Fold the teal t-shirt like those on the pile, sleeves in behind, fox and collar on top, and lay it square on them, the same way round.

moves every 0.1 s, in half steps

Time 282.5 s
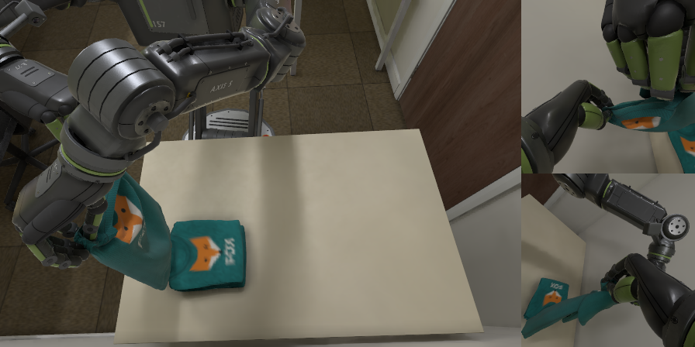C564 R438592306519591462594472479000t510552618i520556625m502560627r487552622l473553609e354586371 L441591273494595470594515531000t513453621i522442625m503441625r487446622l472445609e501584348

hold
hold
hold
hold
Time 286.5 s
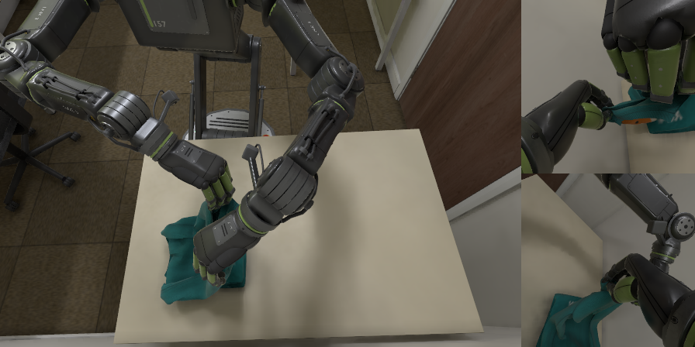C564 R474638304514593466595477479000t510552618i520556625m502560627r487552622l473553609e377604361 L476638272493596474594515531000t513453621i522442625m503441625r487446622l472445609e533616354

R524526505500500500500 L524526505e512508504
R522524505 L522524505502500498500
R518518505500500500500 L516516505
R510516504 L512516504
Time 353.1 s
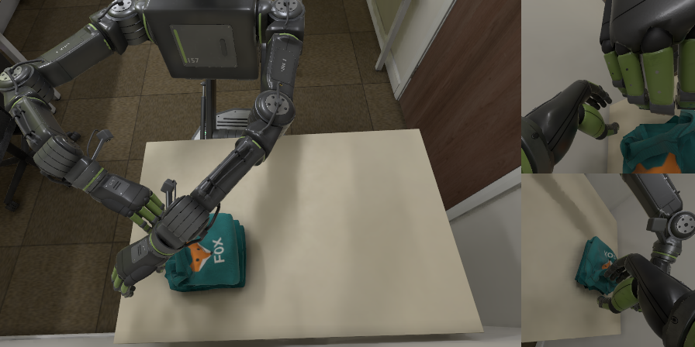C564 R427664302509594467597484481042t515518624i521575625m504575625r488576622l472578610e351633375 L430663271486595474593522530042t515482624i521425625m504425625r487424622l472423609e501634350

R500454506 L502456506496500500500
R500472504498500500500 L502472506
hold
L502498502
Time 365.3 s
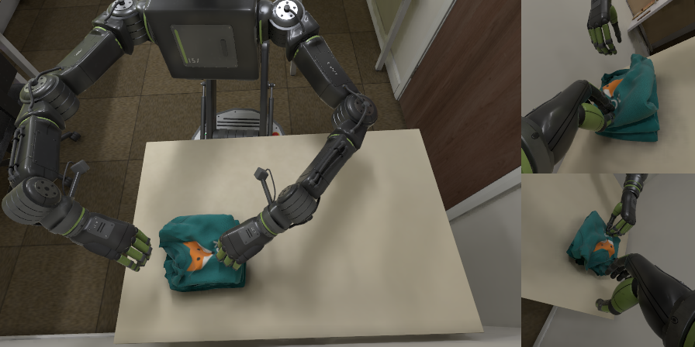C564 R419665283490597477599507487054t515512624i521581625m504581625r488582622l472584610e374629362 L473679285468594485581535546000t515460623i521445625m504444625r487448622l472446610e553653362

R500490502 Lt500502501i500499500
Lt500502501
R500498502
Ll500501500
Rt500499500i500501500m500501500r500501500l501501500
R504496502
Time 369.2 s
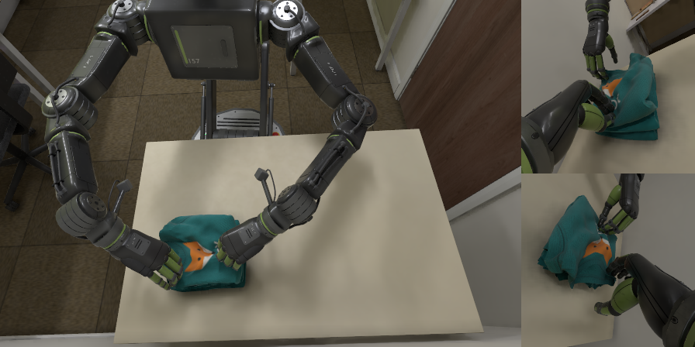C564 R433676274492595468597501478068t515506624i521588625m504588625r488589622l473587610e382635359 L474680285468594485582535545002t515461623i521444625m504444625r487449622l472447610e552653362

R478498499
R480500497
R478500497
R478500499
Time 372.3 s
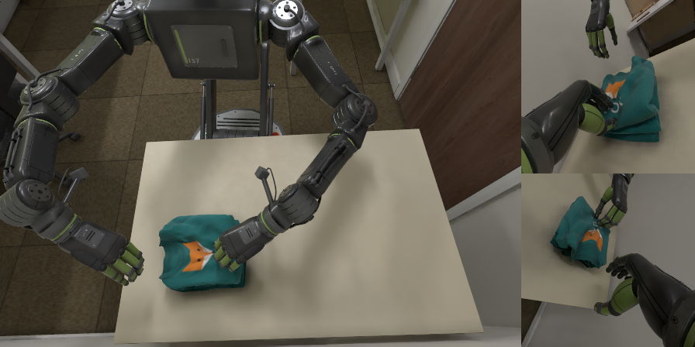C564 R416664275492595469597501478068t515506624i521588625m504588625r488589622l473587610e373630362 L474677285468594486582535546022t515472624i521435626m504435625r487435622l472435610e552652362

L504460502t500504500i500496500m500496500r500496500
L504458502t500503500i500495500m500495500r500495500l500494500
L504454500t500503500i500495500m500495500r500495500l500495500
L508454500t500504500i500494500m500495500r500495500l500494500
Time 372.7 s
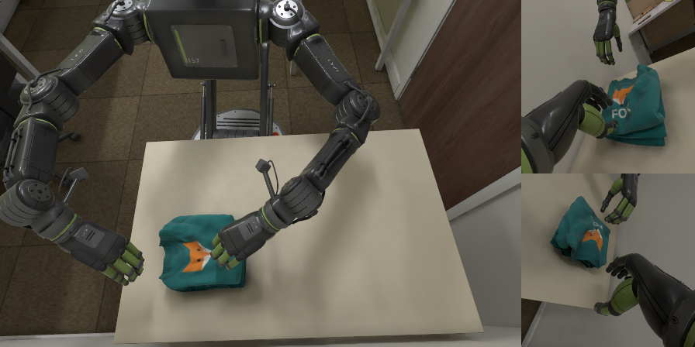C564 R416664275492595469597501478068t515506624i521588625m504588625r488589622l473587610e373630362 L475668285468594486582535546033t515477624i521430626m504429625r487429622l472427610e553648361

L508452500t500505500i500495500m500495500r500495500l500495500
L510454500t500505500i500495500m500495500r500495500l500495500
L506462500i500497500m500497500r500497500
L504476500
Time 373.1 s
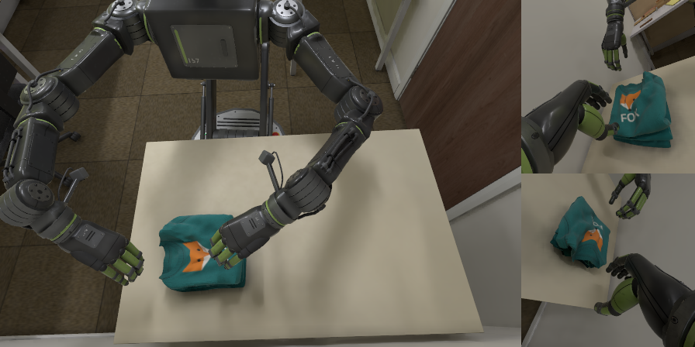C564 R416664275492595469597501478068t515506624i521588625m504588625r488589622l473587610e373630362 L477659285468594486582535546044t515483624i521424626m504423625r487423621l472421610e553644361

hold
hold
L500498502
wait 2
R502496506500502498500
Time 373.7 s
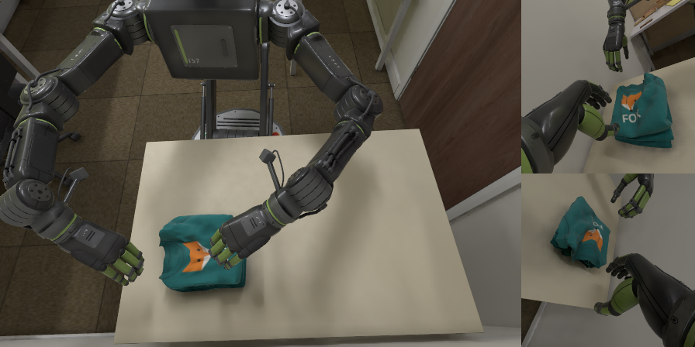C564 R416664275492595469597501478068t515506624i521588625m504588625r488589622l473587610e373630362 L477658284468594486582535546045t515483624i521423626m504423625r487423621l472420610e552643360

R504494510502506498500t500498500i500501500m500501500r500501500l499505499
R507494516504514496500e486492506
R513492522504522492500t500498500i500502500m500502500r500502500l499505498e471490515
R515490529506526490500
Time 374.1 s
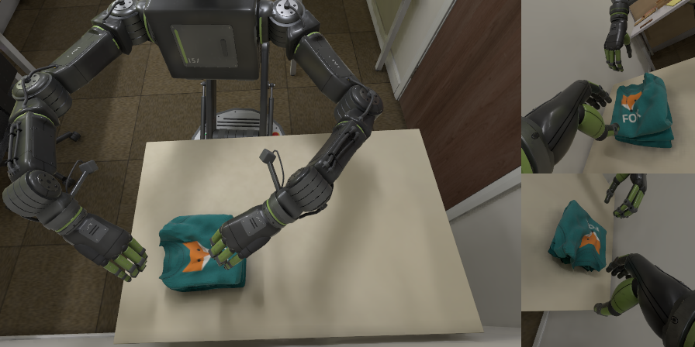C564 R418663279492596473594498465071t515504624i521590625m504590625r487591622l472592608e368629364 L477657284468594486582535546045t515483624i521423626m504423625r487423621l472420610e552643360

R517490531508528490500t500498500i500503500m500503500r500502500l500502499
R517492531508530490500t500498500m500502500
R517494529508530490500t500497500i500503500m500503500r500503500l500502499
R519494529508530490500r500502500
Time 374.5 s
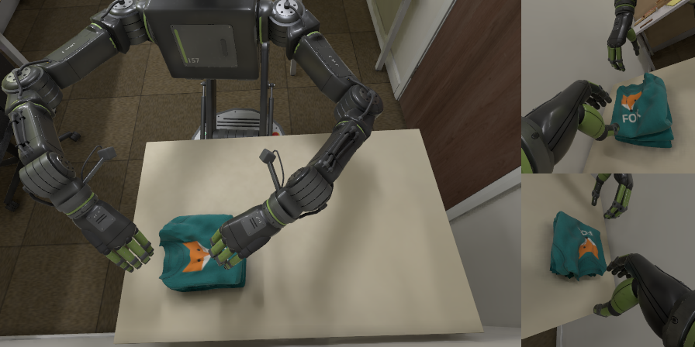C564 R422662286494598481583494445077t515501624i521593625m504593625r487593622l472594607e363627368 L477658284468594486582535546045t515483624i521423626m504423625r487423621l472420610e553643360

R519494527506530490500t500497500i500502500m500502500r500503500l500502499
R517494525506530490500
R517496523508530488500t500498500i500502500m500502500r500502500l500502500
R517496523508530488500e498484504
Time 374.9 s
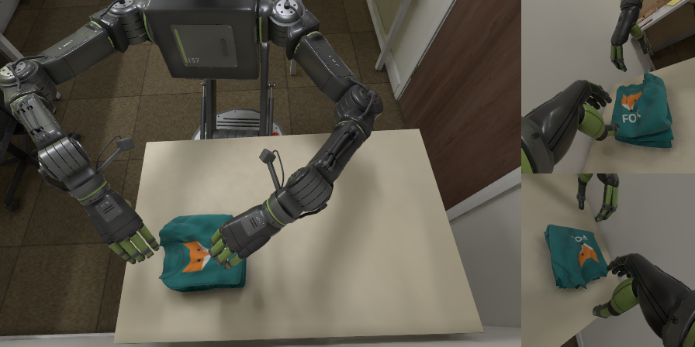C564 R426661291498599487568492427082t515498624i521595625m504595625r487596622l472597606e360625369 L477658284468594486582535546045t515483624i521423626m504423625r487423621l472420610e552643360

R519496521508530490500t500498500i500502500m500503500r500502500l500502499
R519496519508530490500
R519498519508530490500t500498500i500503500m500503500r500503500l500502499
R517498517508530490500
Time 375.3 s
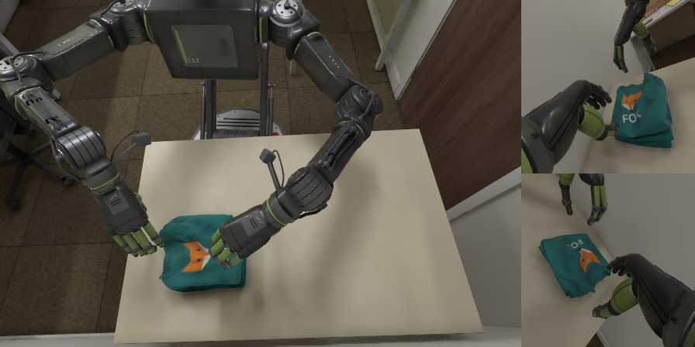C564 R431661295503600493548493413087t515496624i522598625m504598625r487598622l472598605e360621370 L477658284468594486582535546045t515483624i521423626m504423625r487423621l472420610e552643360

R517498517508530490500m500501500
R522502515508530492500
R524508513508528496500
R524514513506528496500
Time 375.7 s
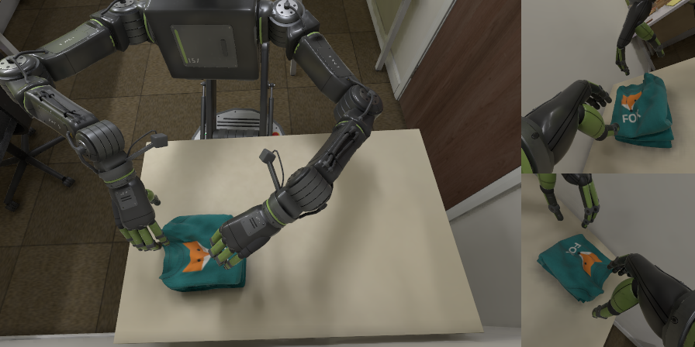C564 R436662298507600498528497404088t515496624i522599625m504598625r487599622l472599605e363619369 L477658284468594486582535546045t515483624i521423626m504423625r487423621l472420610e552643360

R520520513506526496500e522492489
R514524510506522498500
R508524508506518498500
R504526506504512498500
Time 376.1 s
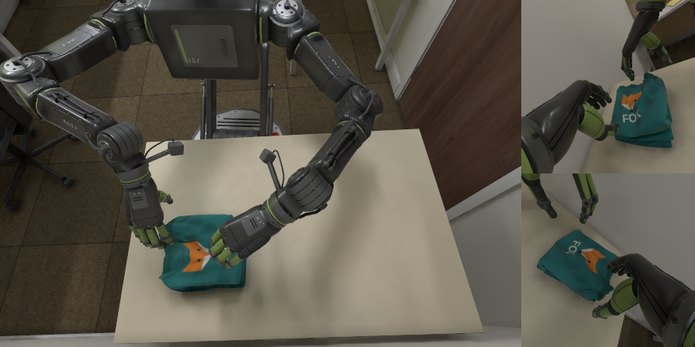C564 R439668300509600502512501401088t515496624i522599625m504598625r487599622l472599605e367619367 L477658284468594486582535546045t515483624i521423626m504423625r487423621l472420610e552643360

R502524506
R500522504
R498520504
R498514502
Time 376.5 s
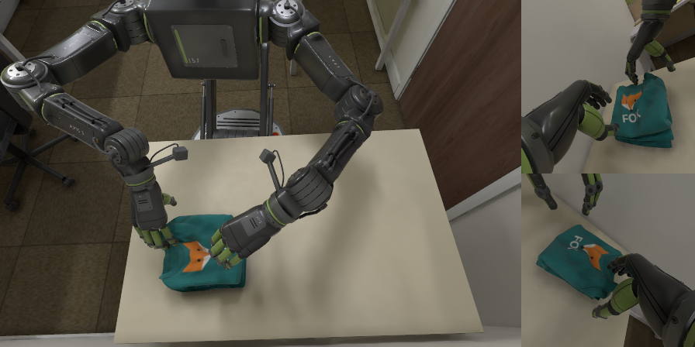C564 R439673300509600502511501401088t515496624i522599625m504598625r487599622l472599605e367622366 L477658284468594486582535546045t515483624i521423626m504423625r487423621l472420610e552643360

R498508502
R500504502
hold
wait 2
R498498504
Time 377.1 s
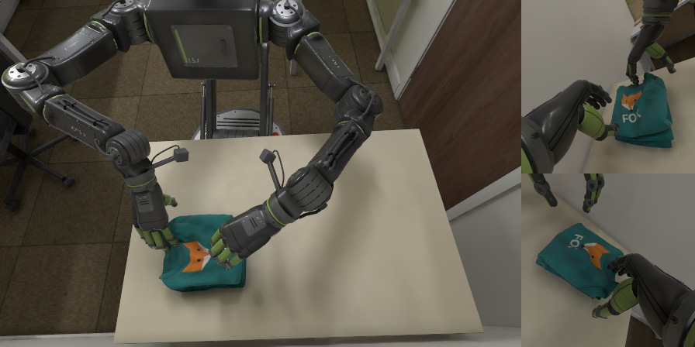C564 R439674300509600502511501401088t515496624i522599625m504598625r487599622l472599605e367622366 L477658284468594486582535546045t515483624i521423626m504423625r487423621l472420610e552643360

R498500506
R496502510
R496506514500500502500
R496504514
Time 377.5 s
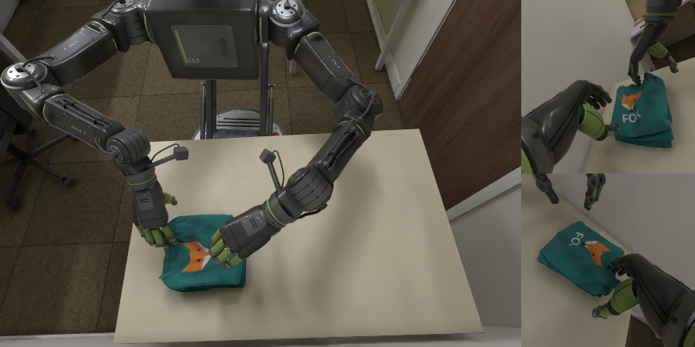C564 R438675302509600502511501401088t515496624i522599625m504598625r487599622l472599605e366623367 L477658284468594486582535546045t515483624i521423626m504423625r487423621l472420610e552643360

R495502516
R495500516
R495500516
R497498518
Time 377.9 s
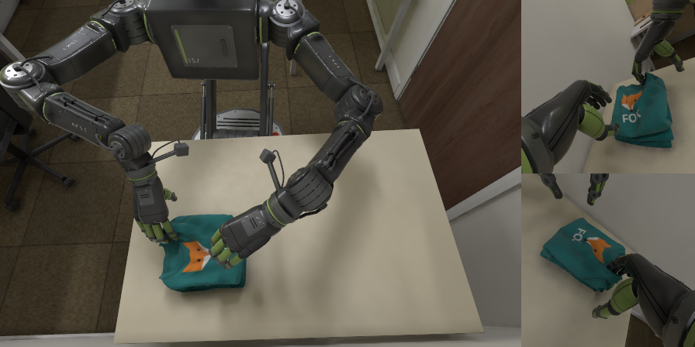C564 R438676305508600502511501401088t515496624i522599625m504598625r487599622l472599605e364623367 L477658284468594486582535546045t515483624i521423626m504423625r487423621l472420610e552643360

R497498518
R497498516
R497498516
R499496518e494490506
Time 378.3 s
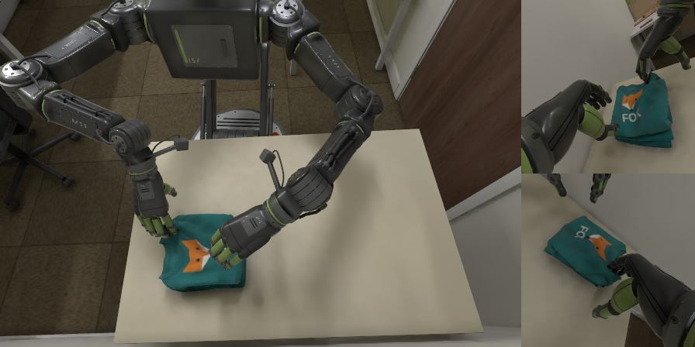C564 R437676309508600502511501401088t515496624i522599625m504598625r487599622l472599605e362623369 L477658284468594486582535546045t515483624i521423626m504423625r487423621l472420610e552643360

R499498516 Le502496502
R500498512
R498498508
hold
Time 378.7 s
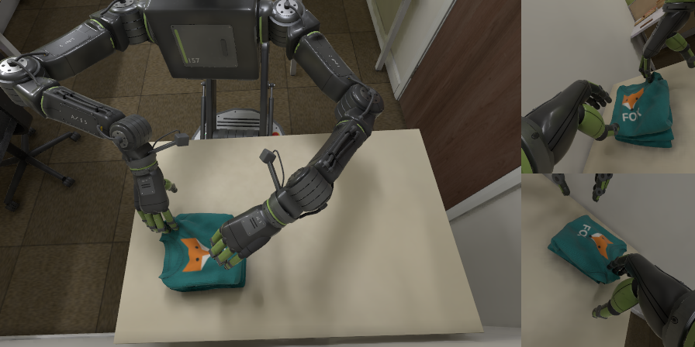C564 R437676311508600502511501401088t515496624i522599625m504598625r487599622l472599605e361621369 L477658284468594486582535546045t515483624i521423626m504423625r487423621l472420610e553643361

hold
R500498502
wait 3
R500498506
R500498510
R498498512498500500500
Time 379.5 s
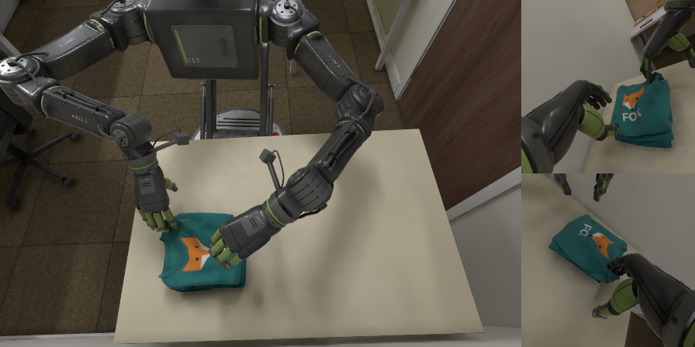C564 R437676312508600502511501401088t515496624i522599625m504598625r487599622l472599605e361621369 L477658284468594486582535546045t515483624i521423626m504423625r487423621l472420610e553643361

R498498514
R497498516
R497498516
R499498516
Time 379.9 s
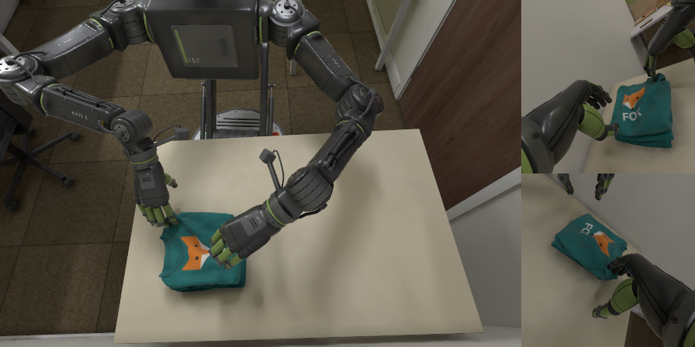C564 R437676315508600501511500401088t515496624i522599625m504598625r487599622l472599605e360621370 L477658284468594486582535546045t515483624i521423626m504423625r487423621l472420610e553643361

R500498514
R498498512
R498498510
R500498506
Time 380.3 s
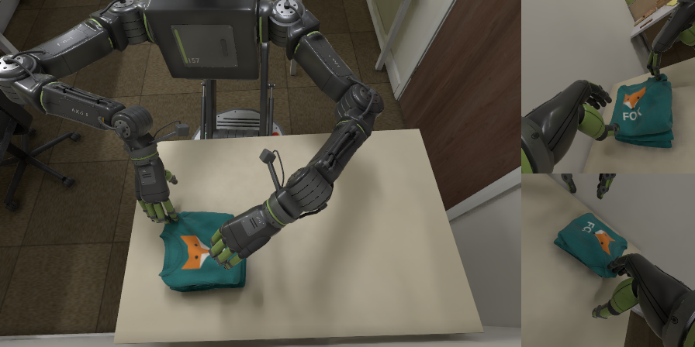C564 R436676317508600501511500401088t515496624i522599625m504598625r487599622l472599605e359621371 L477658284468594486582535546045t515483624i521423626m504423625r487423621l472420610e553643361

hold
hold
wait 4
R498498504
R498494506
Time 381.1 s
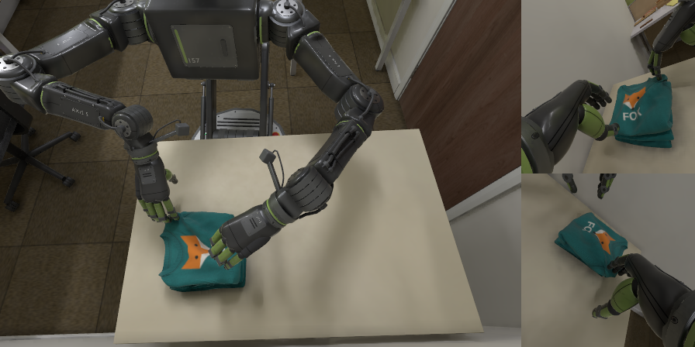C564 R436676318508600501511500401088t515496624i522599625m504598625r487599622l472599605e359621371 L477658284468594486582535546045t515483624i521423626m504423625r487423621l472420610e553643361

R498490506
R500486506
R500482504
R498478504
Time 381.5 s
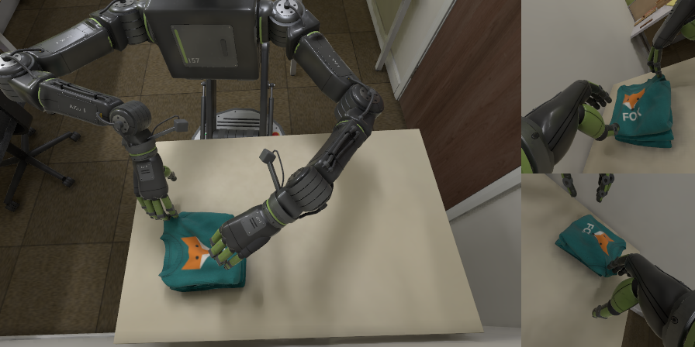C564 R436673318508600501511500401088t515496624i522599625m504598625r487599622l472599605e358620372 L477658284468594486582535546045t515483624i521423626m504423625r487423621l472420610e553643361

R496476502500500498500
R496474502
R496470500
R496466498
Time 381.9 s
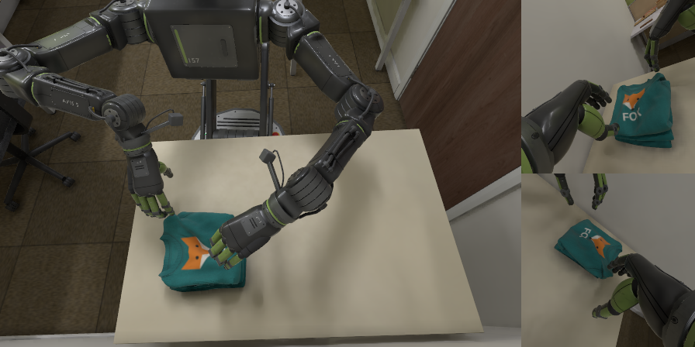C564 R436667318509600501511500401088t515496624i522599625m504598625r487599622l472599605e358618373 L477658284468594486582535546045t515483624i521423626m504423625r487423621l472420610e553643361

R494464498
R494466498
R496472498e502482504
R496480498
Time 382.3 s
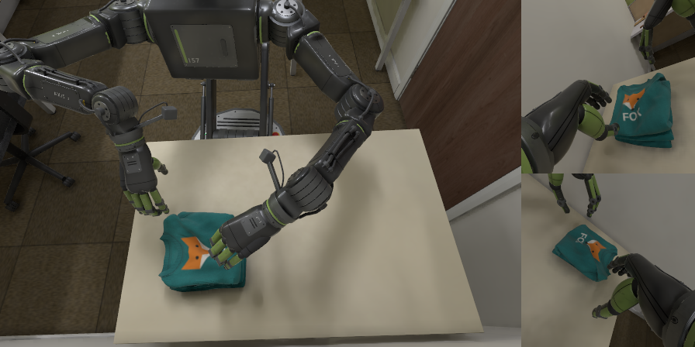C564 R435661317509600501511500401088t515496624i522599625m504598625r487599622l472599605e358615374 L477658284468594486582535546045t515483624i521423626m504423625r487423621l472420610e553643361

hold
R500496502
hold
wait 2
R498498506 L504496506500498500500m500499500r500499500
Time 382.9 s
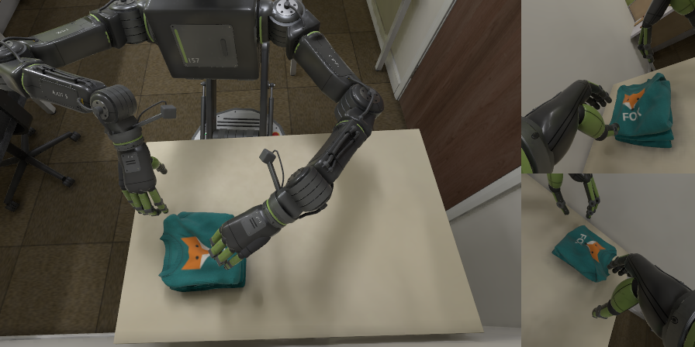C564 R435660317509600501511500401088t515496624i522599625m504598625r487599622l472599605e358614374 L477658285468594486582535546045t515483624i521423626m504423625r487423621l472420610e553643361

R496496510 L508494512500496500500t500502500i500498500m500498500r500498500l500498500
R493492516498498502500 L515490523500494500500m500498500r500498500
R491490522496498502500 L525488533500494498500t500504500i500496500m500496500r500496500l500496500
R489488528496498500500 L531486539502492498500m500497500
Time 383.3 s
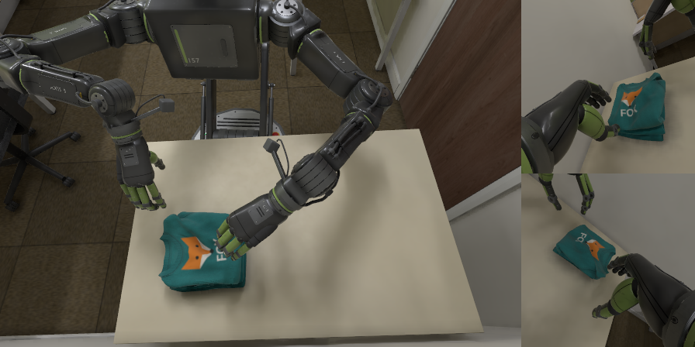C564 R433659321508600499512498401088t515496624i522599625m504598625r487599622l472599605e356613376 L482656290469594485580534550051t515486624i521420626m504420625r487420621l472417610e558642364

R487488530496498500500 L535484543502490498500t500505500i500496500m500496500r500496500l500496500
R485488530496498502500 L535482545502490498500t500503500r500497500
R485488532496498502500 L535482545502492500500t500504500i500496500m500496500r500496500l500497500
R487488532496498500500 L535482543502492500500
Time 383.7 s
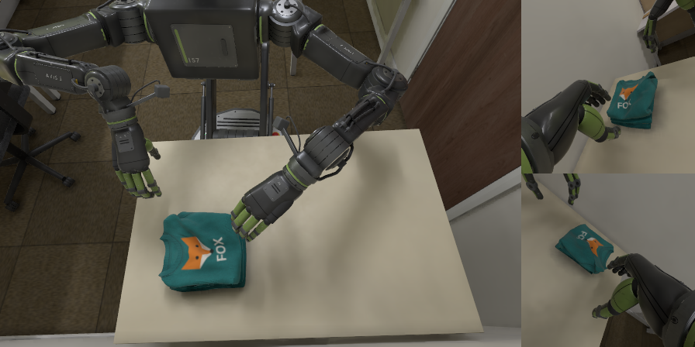C564 R430657327508600496514495401088t515496624i522599625m504598625r487599622l472599605e351613380 L490653299471594483576533556060t515490624i521416626m504416625r487415621l472413610e568641372

R487488532496498500500 L535484543502490498500t500504500i500496500m500496500r500496500l500497499
R487488532496498500500 L535484545502490498500i500497500m500497500e539484543
R485488532496498502500 L537482545502490498500t500505500i500496500m500496500r500496500l500496499
R485488532494498502500 L535482545502492498500i500497500m500497500l501499500
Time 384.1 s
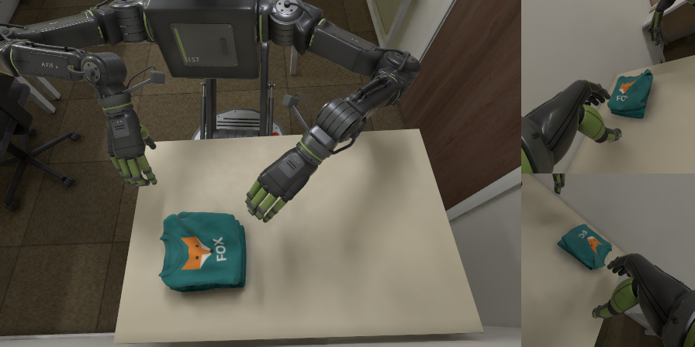C564 R427654333507599493515492402088t515496624i522599625m504598625r487599622l472599605e347612384 L498649309473595482572532562068t515495624i521412626m504412625r487411622l472409608e576638382

R487490530 L535484545502492498500t500505500i500496500m500496500r500496500l500497499
R487488530496498500500 L535484545502490498500m500497500r500497500l500497499
R487488532496498500500 L535484543502490498500t500504500i500496500m500496500r500496500l500496498
R487490530496498500500 L531484539502492498500
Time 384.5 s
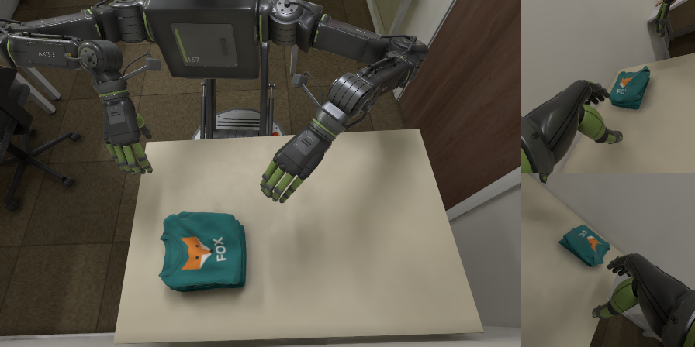C564 R424652340508599489516488402088t515496624i522599625m504598625r487599622l472599605e343612389 L506646318476595482567530567077t515499624i521407626m504407625r487407622l473407608e583636392

R489492524496498502500 L525486535502494498500m500498500r500498500l500497499
R491494516 L517490525502496498500
R496494510 L512494514
L504496506500498500500
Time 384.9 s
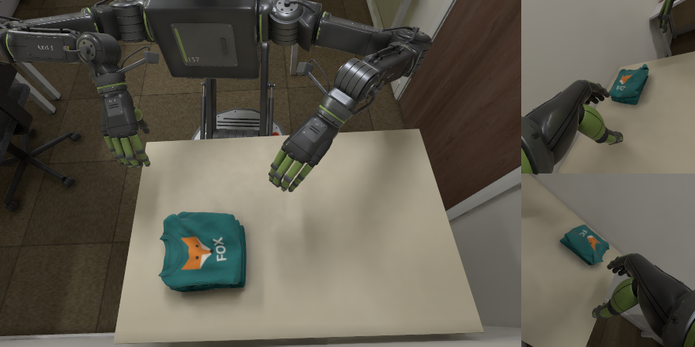C564 R423651343507599488517487402088t515496624i522599625m504598625r487599622l472599605e341612391 L509645323477596482566529570079t514501624i521406626m504406625r487406622l472404607e585635397

R498498502
hold
hold
L500498502
